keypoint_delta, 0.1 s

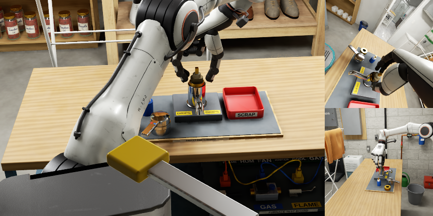R 72 728 1292, -1 100 0, -98 -1 19, 45, tips 22 32 176, 34 98 178, 9 98 178, -14 57 94, -30 55 84. Camera 858, -2 54 84, 100 3 0

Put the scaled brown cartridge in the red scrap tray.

R500502500493499501507499498t500504500i500496500m500496500r500500500l500500500
